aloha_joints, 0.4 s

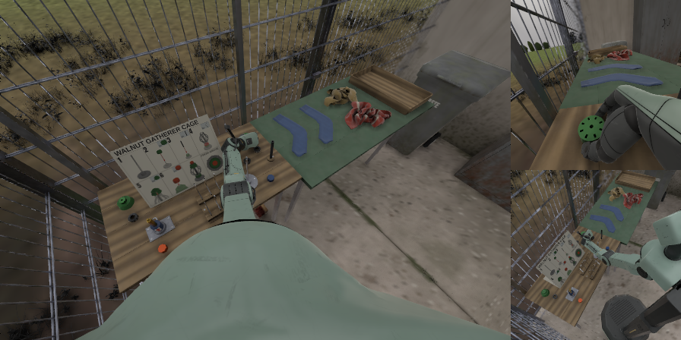R joints -5 39 38 -53 -43 129, 879 -38 17, 69 13 -71, 19 -98 0, 35, tips 21 20 149, 20 94 151, 8 53 90, -13 48 80. Torso joints 682. Base. Camera 100 -7 830, 56 -6 -83, -10 -99 0
[-0.082, 0.678, 0.655, -0.924, -0.743, 2.256, 0.30, 0.021, 0.020, 0.149, 0.020, 0.094, 0.151, 0.008, 0.053, 0.090, -0.013, 0.048, 0.080, 0.682, 0.000, 0.000, 0.000]

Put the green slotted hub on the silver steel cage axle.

[-0.081, 0.685, 0.626, -0.938, -0.732, 2.277, 0.15, 0.022, 0.047, 0.143, 0.023, 0.067, 0.144, 0.008, 0.052, 0.085, -0.013, 0.048, 0.075, 0.720, 0.000, 0.000, 0.000]
